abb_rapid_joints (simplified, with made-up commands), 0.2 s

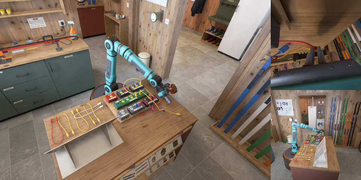R joints -38 2 111 6 18 -7, 659 474 52, 58 49 -66, -65 76 0, 12. Base. Camera 1442 -65 979, -71 20 -67, 23 97 4
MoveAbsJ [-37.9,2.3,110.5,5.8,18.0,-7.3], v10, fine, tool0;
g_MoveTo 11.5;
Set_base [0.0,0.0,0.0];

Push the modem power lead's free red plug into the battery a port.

MoveAbsJ [-37.9,2.0,109.7,5.3,19.1,-6.8], v50, fine, tool0;
g_MoveTo 0.0;
Set_base [0.1,0.1,0.0];
